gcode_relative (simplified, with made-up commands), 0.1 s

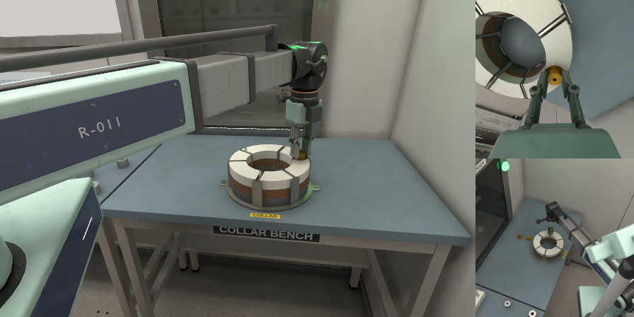R 607 365 865, 0 0 -100, 96 28 0, 25. Base. Camera 311 -239 1174, 18 88 -45, 97 -22 -4

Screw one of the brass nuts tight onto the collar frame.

G91 G1 X-0.3 Y-0.3 Z0.8 A0.0 B0.0 C-12.3 S12.6
